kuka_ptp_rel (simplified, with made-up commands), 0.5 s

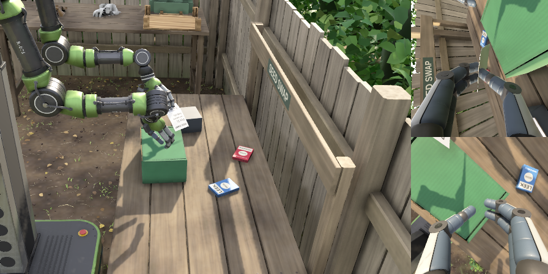R joints -3 8 84 37 -101 39, 542 -101 163, 36 21 -91, 74 -66 14, 15, tips 0 -15 144, 12 17 145, -12 16 146. L joints 3 -2 93 20 -76 -55, 564 110 206, 59 -69 -42, -27 32 -91, 0, tips 0 5 145, 12 -7 146, -12 -6 146. Torso joints 809. Base. Camera 516 -1494 1048, 11 85 -52, 99 -9 6

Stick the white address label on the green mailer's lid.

R: GRIP(21.6)
L: PTP_REL {A1 -3.68, A2 5.87, A3 -6.92, A4 2.97, A5 -5.64, A6 -15.77}
